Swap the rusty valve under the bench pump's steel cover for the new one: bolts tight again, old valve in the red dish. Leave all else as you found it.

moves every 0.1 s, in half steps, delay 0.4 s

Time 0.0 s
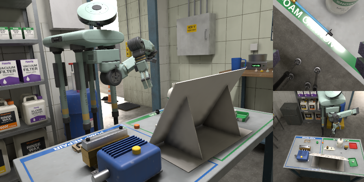C511 R514548525527596498486502401120e521500613

hold
B500499500
B499496500
B497493500
B496489500
B495485500
B494481500
B492477500
B491475500
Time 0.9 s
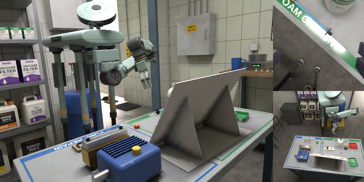C511 R513548524527596498486502401120e520500612

B490472500
B489468500
B488465500
B487462500
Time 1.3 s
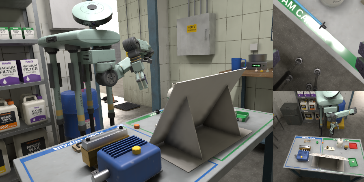C511 R507548520527596498486502401120e514500607

B486460500
B485459500
B485457500
B485456500
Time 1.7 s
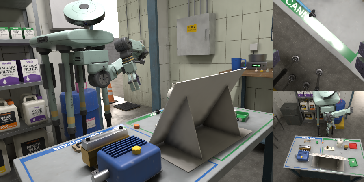C511 R496548513527596498486502401120e503500600

B484454500
B483453500
B483452500
B484452500
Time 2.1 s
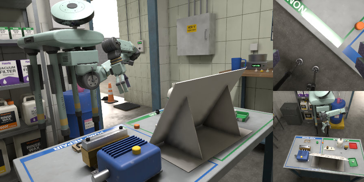C511 R481548503527596498486502401120e488500590

B484452500
B484453500
B483453500
B484455500
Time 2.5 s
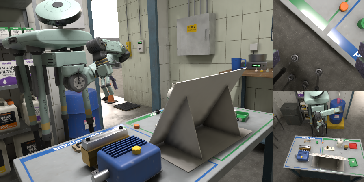C511 R464548492528596498486502401120e471500579

B484455500
B486457500
B486459500
B487462500
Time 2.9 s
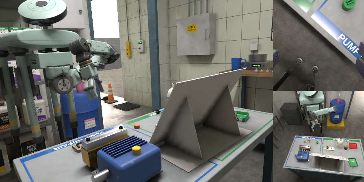C511 R447548480528596498486502401120e454500567

B487463500
B488466500
B489469500
B490472500
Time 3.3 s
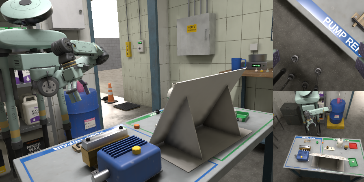C511 R432548469528596498486502401120e439500557

B492475500
B493479500
B494482500
B495486500
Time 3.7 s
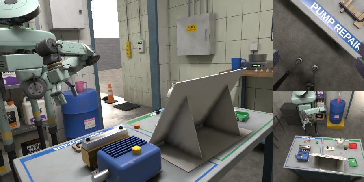C511 R419548461528596498486502401120e426500548

B496490500
B497494500
hold
hold
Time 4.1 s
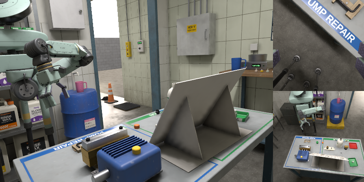C511 R411548456527596498486502401120e418500543

hold
hold
hold
R503498495503510499500
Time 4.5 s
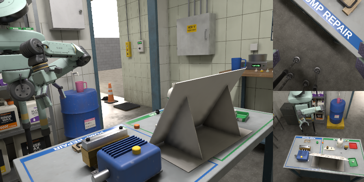C511 R408548454528596498486502401120e415500541

R508498488503524499500
R515494478506542499500
R522492471508558498500
R525490466511568495500
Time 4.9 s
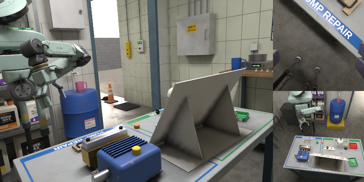C511 R409548454527596498486502401120e415500542

R525492464511570495500e520518482
R525490464510572492500e509502487
R528490463511574491500e513508485
R528490463510574490500
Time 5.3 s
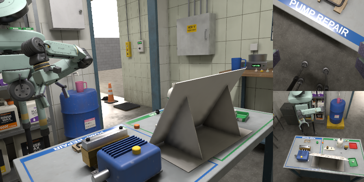C511 R411547450527596495459507409120e419504539

R528492463511574491500e514514483
R525490464511572488500e504496491
R525488464510572485500e508502488
R525488464510574485500
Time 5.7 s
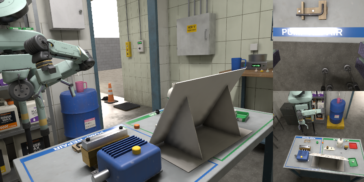C511 R417545443527595488421515441120e423507535

R526490465510572485500
R528490463510574482500
R525490464509570480500
R524490465509568480500
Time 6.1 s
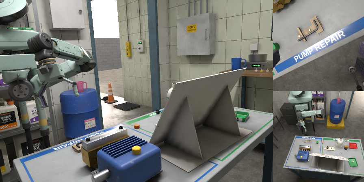C511 R421543436527595482404524483120e425509532

R524492468509564480500
R519494476507548486500
R511496483505532489500
R506496492502518494500
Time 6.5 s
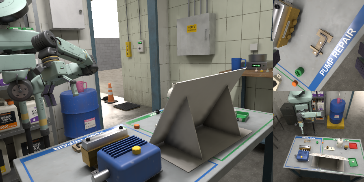C511 R427541428526593474415535539120e429514527

R502500497
hold
R500500500
R500500500500498500460
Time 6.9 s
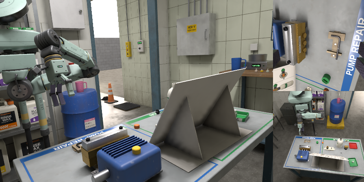C511 R431539423526592470438540568120e431516524

R502508504500498500460
R502518508498500499460
R503534517498500499460
R506546523497500498460
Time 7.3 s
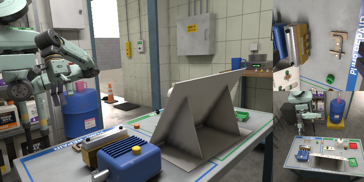C511 R431539422526591469441541569120e431517524

R511554527497500498460
R511560530495500497460
R510562531496500495460
R509562530496500495460
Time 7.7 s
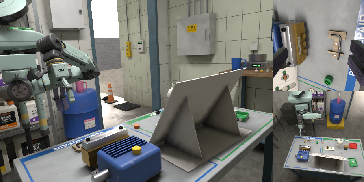C511 R432544425527591468441542569095e431519526

R510560528497500498460
R510560528497500498461
R510562528497500498500e472556541
R509558526498500496500e474558535
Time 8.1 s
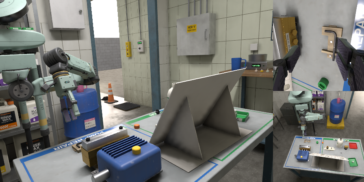C511 R434556431530589465442546567058e428529535

R510550514497500498500e479548524
R511542505498500499500
R510530500
R505520496
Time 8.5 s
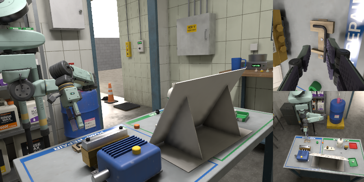C511 R436569436532587463443549566022e423540544

hold
hold
hold
R503504499
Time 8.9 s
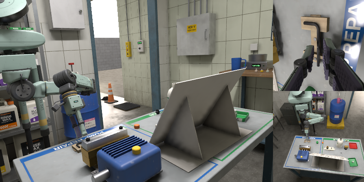C511 R438576437532587462443550566015e420548548

R505510496
R508518491
R508522488
R508520488
R506514492
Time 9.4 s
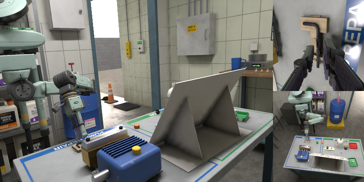C511 R438577437533587462443550566015e420548547

hold
hold
hold
R500500500500500500485
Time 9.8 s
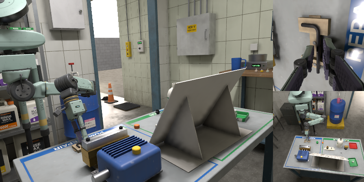C511 R440581435532587462443550566015e420550546

hold
hold
hold
hold
hold
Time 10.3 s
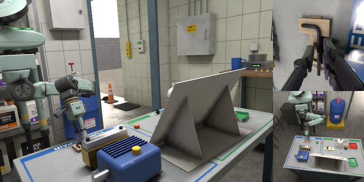C511 R440582434533587462443550566015e421550546

hold
hold
hold
hold
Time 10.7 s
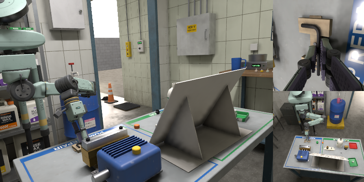C511 R440582434533587462443550566006e421550545

R500496500
R500490500
R500480500
R500470500
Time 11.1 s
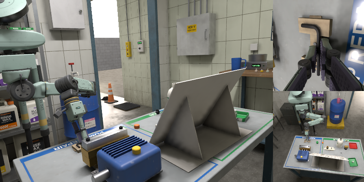C511 R440582434533587462443550566005e421550545

R500468500
R500474500
R500484500
hold
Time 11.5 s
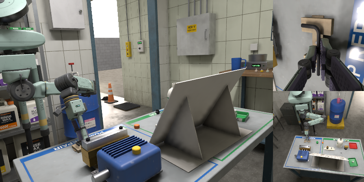C511 R440579434533587462443550566005e421549545

R500498500
hold
hold
R504492498495492504500
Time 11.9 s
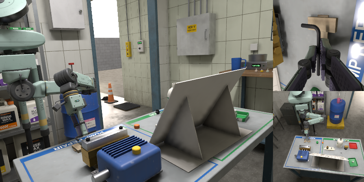C511 R440575434533587462443550566005e422546545

R509482494489482509500
R515468488480468518500
R521458483473458525500
R528448480469448532500
R528444480468444534500
R528444480468446534500
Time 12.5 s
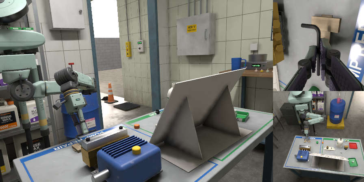C511 R441573434532586461438550561005e422546544

R528444480468446536500
R528446480469446539500
R526446479469446539500e513506477
R526448479469448539500
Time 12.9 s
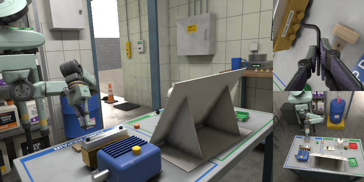C511 R446563430529584454413543525005e424547541

R528454480469448542500
R530468481471450543500
R528484480472450544500
R529496479473450547500
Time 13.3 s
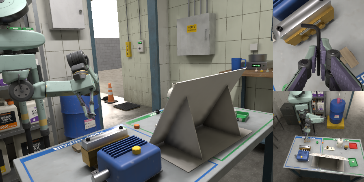C511 R452552426525581447403518482005e427547537

R528502480473450547500
R528504480472450549500
R528502480475452548500
R528504480475454551500
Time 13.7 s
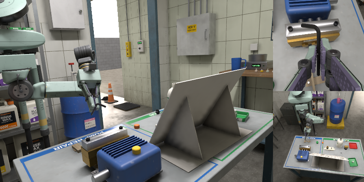C511 R457545423522577440413487452005e429549533

R528504480474454552500
R527506482475458551500
R527506482479460549500
R520512485483468539500
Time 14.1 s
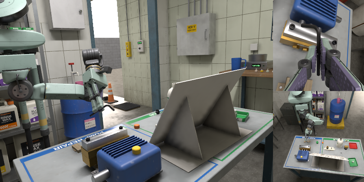C511 R463546418519571432449448431005e429554530

R514516490488478528500
R508518496493488514500
R503514499498496506500
R500508500
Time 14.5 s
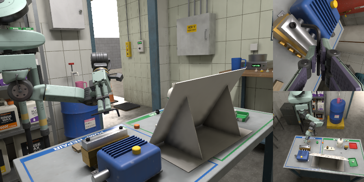C511 R469547414515565426495426433005e429559526

R500502500500500500500
hold
hold
R499504502500502500500
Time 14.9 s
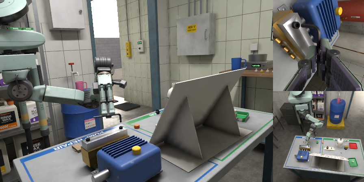C511 R471550413514563424512422438005e429563526

R499510502500504500500
R499514502500506500500
R499512502499506502500
R499510502
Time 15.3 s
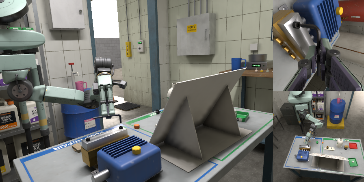C511 R471550413514563424512422438005e429563526

R500508500500502500500
hold
R501502498
R501502498497500501500
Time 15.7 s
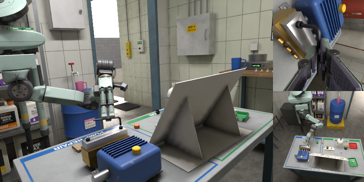C511 R470552413511563423510422438005e428565526

R500502500491500499500
R499502504485498497500
R498502506481494496500
R499504504482492498500
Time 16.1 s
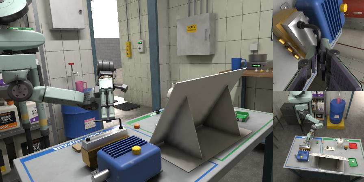C511 R471554413511563423510422438005e428565526

R499504502487492498500
R500504500494492498500
R500502500498492499500
R500502500
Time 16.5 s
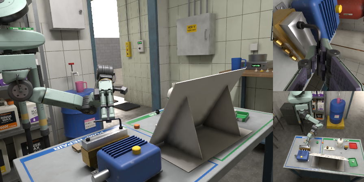C511 R470554413514554417510416447005e424572527

hold
hold
R499502497502492501500
R501502496503484502500
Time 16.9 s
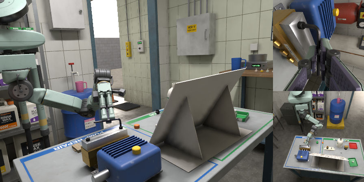C511 R470555413519550415511413451005e421577528

R501502491503474502500
R501502488503466502500
R502502487502462501500
R503502488499462502500
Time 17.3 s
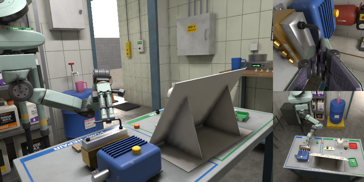C511 R470555413522550416513413452005e421577528

R503500492497470501500
R501500496496480499516
R501500498
R500500500500498500500
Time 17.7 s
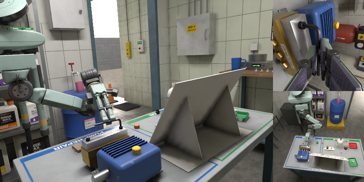C511 R470555411538552423523414453005e423575527

hold
R498500499500500500500
hold
hold
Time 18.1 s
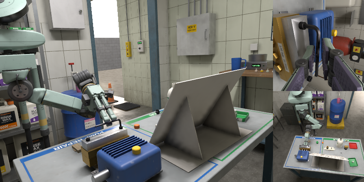C511 R471555410549550429529413460016e423577525

hold
R494492508
R488486518503500499500
R478484526517502504500
R470490526535504509478
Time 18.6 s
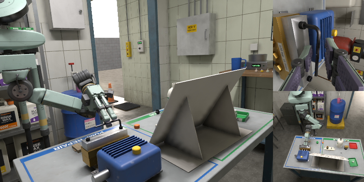C511 R471555409549550429529414459022e423576525

R469498520556506514500
R474508514567510519500
R483516503575514522500
R492520497571514524500e541372419
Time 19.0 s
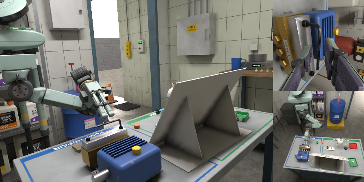C511 R468553413548556432531417453022e424574526

R499518494560512522500
R503512492545510516500e510392449
R504506481523506509500e503418463
R505502467
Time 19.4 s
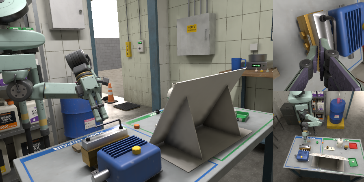C511 R463555415534586463534452419000e434550519

R510504453
R520500446500500500500
R537498445
R558498447
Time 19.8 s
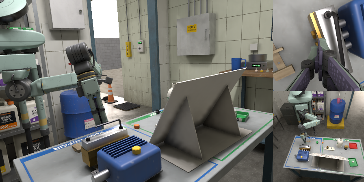C511 R464557413524596486532478408000e438528507

R582500461
R600500481
R601500518
R595498552
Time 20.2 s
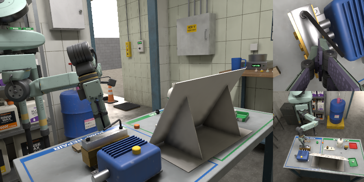C511 R468557403523596486532479408000e438526496

R571498584
R538498601
R497500604
R463500601
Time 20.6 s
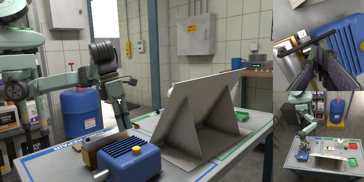C511 R488557400523596486532479408000e438525487

R428502577e486524595
R405502551e485520575
R394502510
R395502477
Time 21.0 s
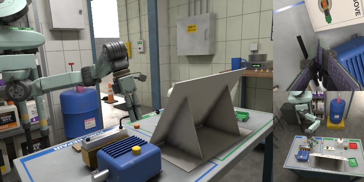C511 R494557418524596486532478408000e438526502

R415500437
R437500411
R473500397
R508500396
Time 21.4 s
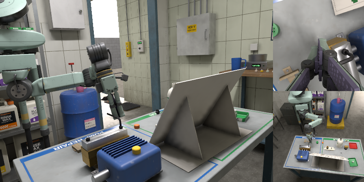C511 R475557428525596485532477408000e435529518

R547500409
R576498428
R599498461
R604498496
